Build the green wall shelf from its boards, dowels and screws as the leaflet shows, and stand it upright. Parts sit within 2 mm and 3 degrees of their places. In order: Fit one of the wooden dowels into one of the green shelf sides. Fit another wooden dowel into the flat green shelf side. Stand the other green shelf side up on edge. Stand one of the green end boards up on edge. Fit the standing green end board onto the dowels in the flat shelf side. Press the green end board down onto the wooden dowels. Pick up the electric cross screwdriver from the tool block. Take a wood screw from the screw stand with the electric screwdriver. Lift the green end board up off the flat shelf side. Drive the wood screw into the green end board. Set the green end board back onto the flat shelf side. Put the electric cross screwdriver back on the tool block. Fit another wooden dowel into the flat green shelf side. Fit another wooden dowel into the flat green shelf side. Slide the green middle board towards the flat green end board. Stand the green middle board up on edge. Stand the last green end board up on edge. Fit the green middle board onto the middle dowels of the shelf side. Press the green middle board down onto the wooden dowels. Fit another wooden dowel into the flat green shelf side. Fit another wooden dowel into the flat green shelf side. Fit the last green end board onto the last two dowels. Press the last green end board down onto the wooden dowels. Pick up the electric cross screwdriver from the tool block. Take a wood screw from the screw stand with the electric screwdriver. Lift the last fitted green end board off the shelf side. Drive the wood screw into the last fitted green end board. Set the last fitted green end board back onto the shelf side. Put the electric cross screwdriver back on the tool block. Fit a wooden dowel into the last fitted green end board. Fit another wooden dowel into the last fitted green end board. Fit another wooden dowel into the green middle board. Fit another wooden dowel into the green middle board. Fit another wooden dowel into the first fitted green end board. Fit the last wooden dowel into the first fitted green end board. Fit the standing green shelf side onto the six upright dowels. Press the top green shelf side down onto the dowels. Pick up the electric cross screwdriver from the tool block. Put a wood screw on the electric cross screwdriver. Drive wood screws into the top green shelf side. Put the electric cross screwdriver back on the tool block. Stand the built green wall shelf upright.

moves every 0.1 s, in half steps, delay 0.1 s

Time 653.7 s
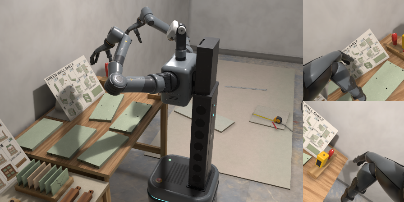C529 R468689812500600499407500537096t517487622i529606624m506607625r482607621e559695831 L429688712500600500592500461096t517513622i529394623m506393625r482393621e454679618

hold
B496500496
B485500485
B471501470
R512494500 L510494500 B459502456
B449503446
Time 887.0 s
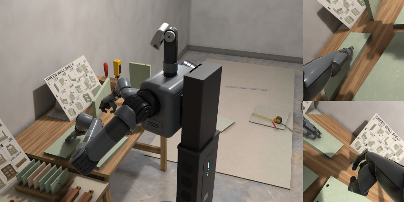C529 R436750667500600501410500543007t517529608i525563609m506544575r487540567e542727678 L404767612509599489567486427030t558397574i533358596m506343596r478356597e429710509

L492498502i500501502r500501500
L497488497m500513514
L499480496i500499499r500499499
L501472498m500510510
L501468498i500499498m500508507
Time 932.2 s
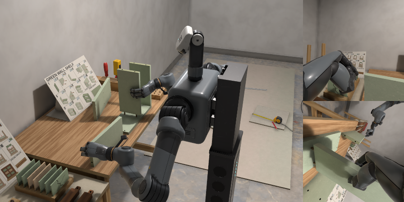C529 R473726683410525536464507407011t518531623i525559624m506558624r486557620e608692677 L420737565439554558577556529000t523456581i523453624m506456575r487460567e498708462

R500506498
R502508500
R502508500
R502510498
R502514498
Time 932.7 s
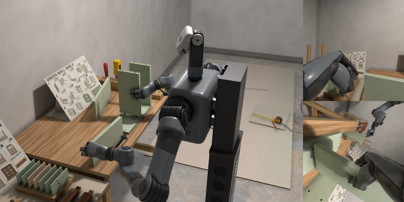C529 R473728683410524536464507407011t517531623i525559624m506558624r486557620e608694676 L420737565439554558577556529000t523456581i523453624m506456575r487460567e498708462

R500518500
R500522500
hold
hold
hold
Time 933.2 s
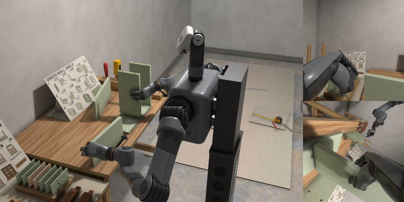C529 R473729683410523536464507407011t516531623i525559624m506558624r487557620e608695675 L420737564439554558577557529000t523456581i523453624m506456575r487460567e498708463

R500508500 L501484516
R500502498500500496500t507542479i498474487m500487494r500494497 L505466534
R500500498t502515495i499490496m500495498r500498499 L512448552498502498500
Rt500499500i500501500m500501500r500501500 L515434563496504498500e469526529
Rt499499500r500502500 L517424569496504500500e458530540
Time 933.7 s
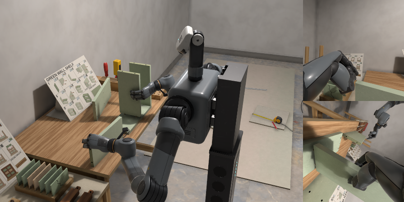C529 R473729683410525536464507407013t517529623i525559624m506558624r487557620e608694676 L423727574440555558578556527000t523456581i523453624m506456575r487460567e495713467

R504500498t499499500i500502500m500502500r500503500 L519422573496506500500e452534552
R520494493t499500499i500503500m500503500r500503500 L519420577496506498500e449538564
R539490484t500498499i501506500m500506500r499506501 L519420575498506498500e443534576
R559484476t500493499i501511500m500511500r499512501 L521420575498504500500e439530586
R571480471t501487500i501514500m500515500r499514501 L521420573496504500500e438522597
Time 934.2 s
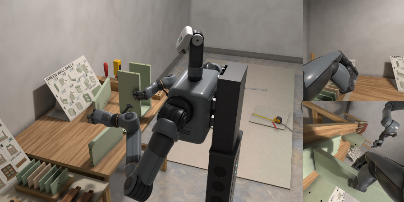C529 R481727679410525536464507407024t516525623i525566624m506565624r486565621e615691671 L429706595443557559580557521000t523456581i523453624m506456575r487460567e481722486

R563484475t501491501r499512500 L519420575496506500500e436514605
R545488484r499507500 L519420575496506498500e438504611
R524494493 L517424573496506498500e442492610
Rt500501500i500501500 L515426571496508498500e448478602
Rr500501500 L515432567494512498500
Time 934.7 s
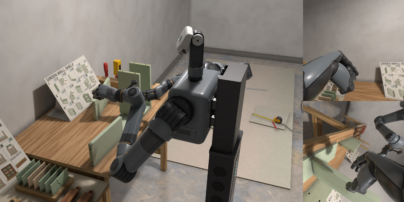C529 R491724675410525537464507407044t517516624i526577624m506577624r485577621e624686662 L435685615448560560581557514000t523456581i523453624m506456575r487460567e465722516

L515436561492514498500
L514444555488518498500
L512450552486522497500
L508456546486524495500e474460545
L506460544484526495500
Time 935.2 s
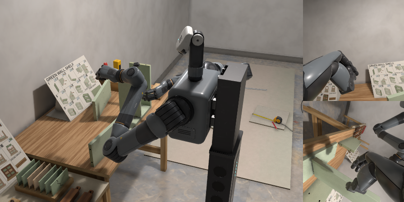C529 R491724675410525536464507407044t517516623i526577624m506577624r485577621e624686662 L439671630460569561583555492000t523456581i523453624m506456575r487460567e458712534

L508466540482530497500
L508472538480532497500
L505480536480532495500
L503488536480532495500
L503498532480532495500
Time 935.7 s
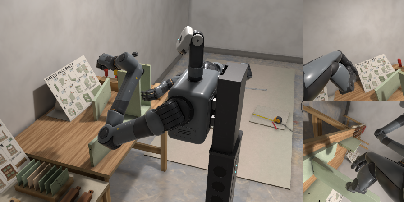C529 R491724675410525536464507407044t517516623i526577624m506577624r485577621e624686662 L442665640480581555578548459000t523456581i523453624m506456575r487460567e453703542

L503508530480532495500
L503518528482532495500
L501524526482530495500
L503528524482530495500
L503528522482528495500
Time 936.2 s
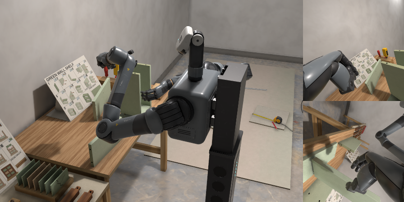C529 R491724675410525536464507407044t517516623i526577624m506577624r485577621e624686662 L444670648498591542563534430000t523456581i523453624m506456575r487460567e452698545

L503522518486522497500
L501516514490514496500
L500510506496508498500
hold
L500500498500500500500
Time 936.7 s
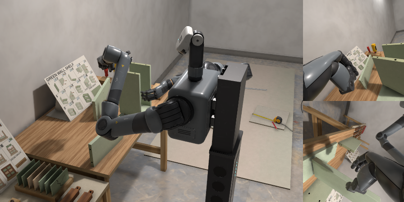C529 R491724675410525536464507407044t517516623i526577624m506577624r485577621e624686662 L445674650504594535554527420000t523456581i523453624m506456575r487460567e452697547

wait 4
R500500500
hold
hold
B500500496
R500500500 B500500483
B500500464
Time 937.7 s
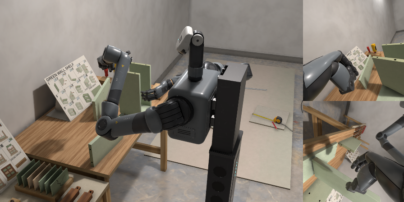C529 R493724676411525538463507407044t517516623i526577624m506577624r485577621e625686661 L446674652505594534553527419000t523456581i523453624m506456575r487460567e451697548

R502500502 L504498504 B500500447
R504500504 B500500437
B500500434
R502500500 B500500438
B500500448
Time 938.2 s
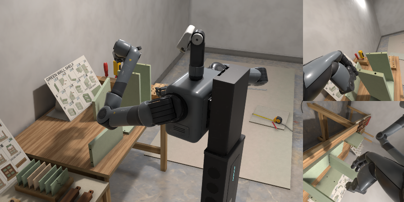C529 R519725688421525556443507418044t517516623i526577624m506577624r485577621e645686644 L468674675512594532534527410000t523456581i523453624m506456575r487460567e450697572

B500500462
R497500499 L497500499 B499500480
hold
R496498500 L496500495
hold
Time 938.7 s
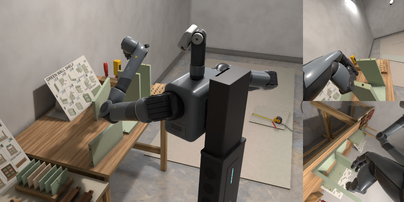C529 R528724690426525562437507422044t517516623i526577624m506577624r485577621e651687637 L476674680514594531527527408000t523456581i523453624m506456575r487460567e451697580

hold
R502502499 L501500502
hold
hold
hold
hold
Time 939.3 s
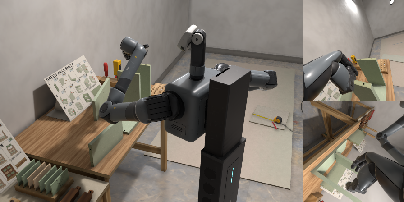C529 R528725690426525562438507422044t517516623i526577624m506577624r485577621e650687637 L476674680515594532527527408000t523456581i523453624m506456575r487460567e451697579

R501498508498504501500
R500492523494512502500
R499482545491522503500
R501476566488532507500
R505472583480540509500
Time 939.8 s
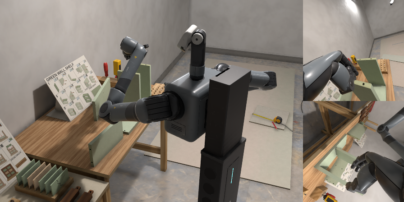C529 R528721700435527571426501432044t517516623i526577624m506577624r485577621e649689638 L476674680515594532527527408000t523456581i523453624m506456575r487460567e451697579

R512468596472550512500
R519466604467556514500
R529468604461562516500
R539476601456564518500e487522516
R544484591449564519500e481530518
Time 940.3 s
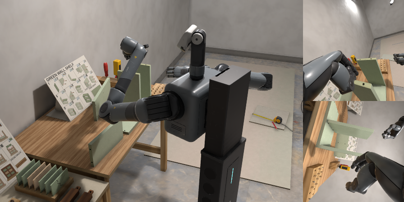C529 R537714727471547584405473482044t517516623i526577624m506577624r485577621e646693644 L476674680515594532527527408000t523456581i523453624m506456575r487460567e451697580

R546494573443564519500e480530520
R545502554439562520500e478526521
R543510535439558518500e476526522
R538514516438552516500e476524522
R529514498439546514500e477520523
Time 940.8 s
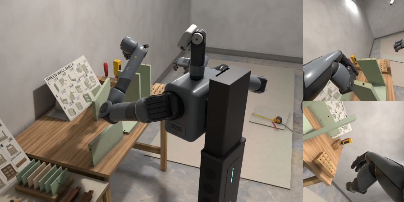C529 R550717739498585553420466550044t517516623i526577624m506577624r485577621e640699650 L476674680515594532527527408000t523456581i523453624m506456575r487460567e451697579

R520514484444540510500e478516523
R515512476450532508500e480512520
R511508471455526504500e483510517
R508504469462520501500e485508516
R505502473470514500500e488506513
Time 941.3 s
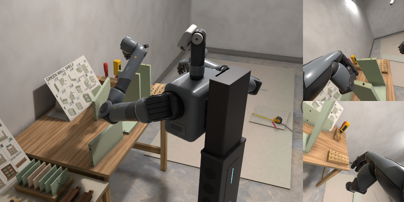C529 R553721731500599511441491580044t517516623i526577624m506577624r485577621e635703655 L476674680515594532527527408000t523456581i523453624m506456575r487460567e451697579

R503500480479510501500e491504510
R502498489487506500500e494500506
hold
hold
hold
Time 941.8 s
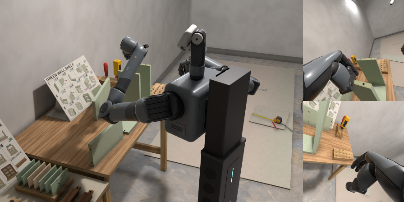C529 R554721728500600500445500583044t517516623i526577624m506577624r485577621e634703656 L476674680515594532527527408000t523456581i523453624m506456575r487460567e451697579

hold
Rt513505501i501509500m500504501
Rt538524495i503528497m500519503r499510501
Rt552546480i505550485m500542499r497531499
Rt541563463i506552476m500559486r495551489
Rt506566455i504534479m500555476r495553477
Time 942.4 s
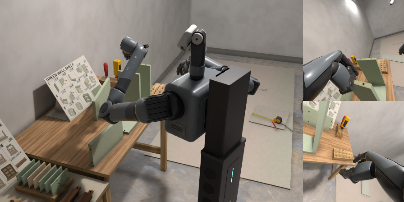C529 R554721728500600500445500583047t571556607i531624613m506617624r482607621e634703656 L476674680515594532527527408000t523456581i523453624m506456575r487460567e451697579

Ri502517486r496535479
Rt489520486i501507493m500514489
Rt494503500i499495506m500498501r500504496
Rt496488509i496466524m500464520r502481514
Rt487474512i493433529m500415510r506435518
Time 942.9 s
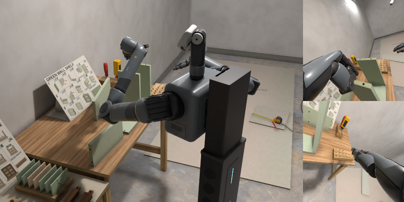C529 R554721728500600500445500583023t562597579i532632608m506641612r479638603e634703656 L476674680515594532527527408000t523456581i523453624m506456575r487460567e451697579

Rt476461509i492422518m500405475r508405488
Rt468457498i494438502m500433454r506421455
Rt474468496m500474462r502461449
Rt485483494m500494486
Rt490494496i500501500m500498493r500500492
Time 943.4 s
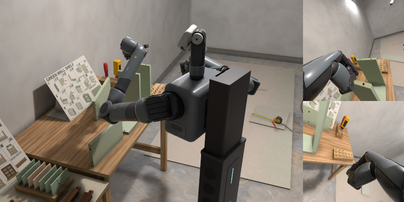C529 R554721728500600500445500583000t535549587i523541621m506544579r487540569e634703656 L476674680515594532527527408000t523456581i523453624m506456575r487460567e451697579

R497498499498498501500t491496495r500500498 L500502500
R485490495499492503500t491495497i501507503m500500497 L503518508
R470480488499486503500t491496495i501510504 L507536514
R450470480498478505500t491496496 L508546516
R436462476496472508500t492497495 L507544514
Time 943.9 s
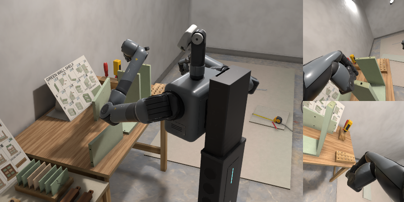C529 R547717726498600499437499577000t529544584i523545623m506544575r487540567e632702659 L477680683515594531527527408000t523456581i523453624m506456575r487460567e452700579

R426456474495466508500t497499497i500503501 L503526509
R423454471495464508500t498499498 L501510504
R421452471495464510500t498500499
R421452471495464510500
R421452471495464510500
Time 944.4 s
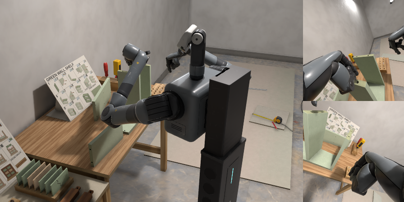C529 R526705719491599493415496553000t525543581i524548624m506544575r487540567e623697672 L478684684515594532527527408000t523456581i523453624m506456575r487460567e453701578

R419454472495464510500t499501500
R418458473495464510500
R417462471495464510500
R416466469495466510500
R414470469495466510500
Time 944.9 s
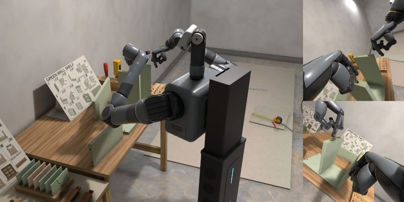C529 R504694711487598485403490522000t524544581i524548624m506544575r487540567e607691684 L478684684514594532527527408000t523456581i523453624m506456575r487460567e453701578

R412474470495464510500
R410478469495464510500
R409482467495464510500
R407486468495464510500
R407486468495464510500
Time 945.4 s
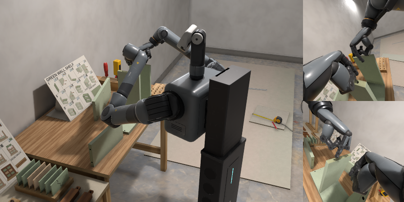C529 R479688703485596476402482489000t524544581i524548624m506544575r487540567e581690690 L478683684514594532527527408000t523456581i523453624m506456575r487460567e453701578

R409486467495464510500
R414488469497466510500
R421490471497470510500
R438490476496476508500
R453492483498482505500
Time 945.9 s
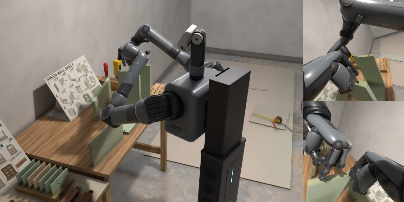C529 R457685695486594468412474461000t524544581i524548624m506544575r487540567e556686689 L478684684515594532527527408000t523456581i523453624m506456575r487460567e453701578

R475496490
R492498496501498502500
hold
hold
R501514496501498502500 L502514489501502502500
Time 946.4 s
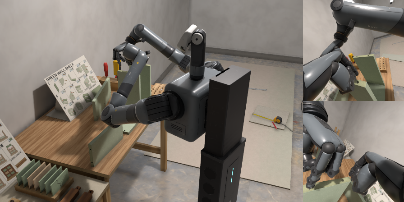C529 R454685694486593467414472458000t524544581i524548624m506544575r487540567e552684688 L478683684515594532527527408000t523456581i523453624m506456575r487460567e453701578

R500530489 L503528480
R499534492500498500500 L501532485
R501528497 L502528493
R500524500 L502526499
R499522498 L501526502
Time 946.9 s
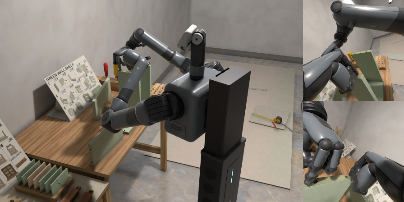C529 R454691693486593467415472456000t524544581i524548623m506544575r487540567e553688687 L478690681514594533526528408000t523456581i523453624m506456575r487460567e453706574

R499530498500500500500i500499500 L501532502
R498536501i500499500 L499538504
R498542501 L499544509
R498546501i500502501 L499548509
R498544501i500502501 L499546509
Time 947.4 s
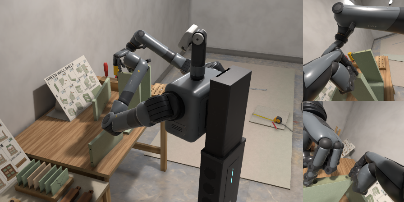C529 R453693692483593468415470457000t524544581i523545623m506544575r487540567e554690687 L478692681514593535526531409000t523456581i523453624m506456575r487460567e454708572

R498542501
Ri500501500 L498542511493502498500
hold
Ri500502501 L500542511
Ri500504502
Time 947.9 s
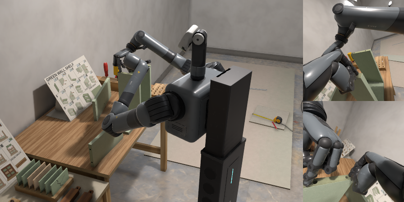C529 R453693692483593468415470457000t524544581i523545623m506544575r487540567e554690687 L478692680514592536526531409000t523456581i523453624m506456575r487460567e454709572

R499536503i500504501 L498538511
R497534503i500503501 L498536511
R493532505i500501500 L494536513
R492532503 L493536511
R500532500 L501536508
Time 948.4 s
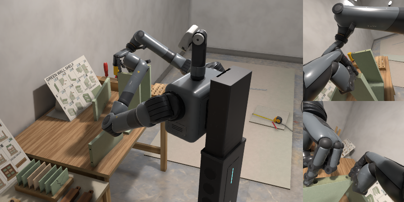C529 R453694692484593468415470457000t524544581i523545623m506544575r487540567e553690686 L478692681514593535526531408000t523456581i523453624m506456575r487460567e453709572

R508532499i500501500 L508536505
R504532501 L505536507
R497532503i500498499 L499534509i500502499
Ri500497499 L498534511
Ri500498500
